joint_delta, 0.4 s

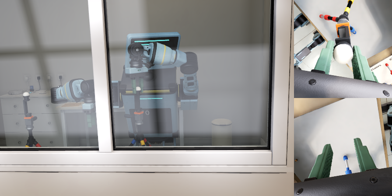R joints 131 62 -80 120 -78 103 -24, 433 -288 217, 0 -1 -100, -99 10 0, 38. L joints 160 4 -93 69 125 -104 110, 477 -18 401, 0 1 -100, 67 -74 -1, 31. Torso joints 327. Base. Camera 2051 221 643, -98 -12 -17, -11 99 -4

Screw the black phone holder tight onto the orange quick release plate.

L497502500508497505502498 B500500500
